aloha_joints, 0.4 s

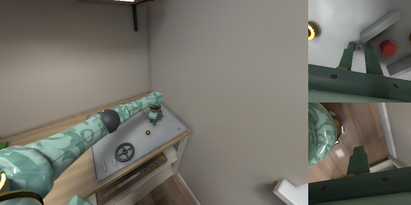R joints -8 14 -26 44 -1 -20 -2, 150 -290 466, 19 -5 -98, 66 -73 17, 0. L joints 67 14 -61 45 87 -102 -32, 600 191 856, 0 0 -100, 100 2 0, 24. Torso joints 365. Base. Head 20 38. Camera 137 29 1414, 74 27 -61, 34 -94 0
[1.169, 0.244, -1.064, 0.791, 1.526, -1.781, -0.551, 0.21, -0.136, 0.237, -0.455, 0.767, -0.024, -0.351, -0.044, 0.00, 0.365, 0.000, 0.000, 0.000, 0.348, 0.662]

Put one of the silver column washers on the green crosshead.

[1.169, 0.242, -1.065, 0.785, 1.524, -1.776, -0.556, 0.19, -0.136, 0.237, -0.455, 0.768, -0.023, -0.352, -0.044, 0.00, 0.364, 0.000, 0.000, 0.000, 0.348, 0.662]
